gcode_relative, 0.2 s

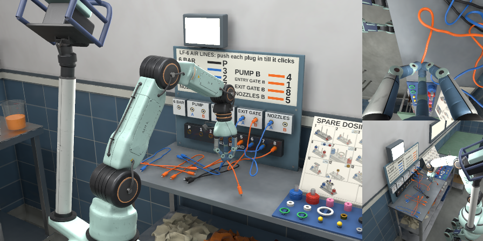R 481 -21 994, -5 -13 -99, 95 -32 -1, 0, tips 0 -12 147, 5 1 149, -5 2 149. Base. Camera -728 -995 1677, 67 67 -32, 70 -71 -3

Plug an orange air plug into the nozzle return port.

G91 G1 X0.7 Y-4.9 Z-16.7 A-0.4 B-0.3 C0.0 S12.8
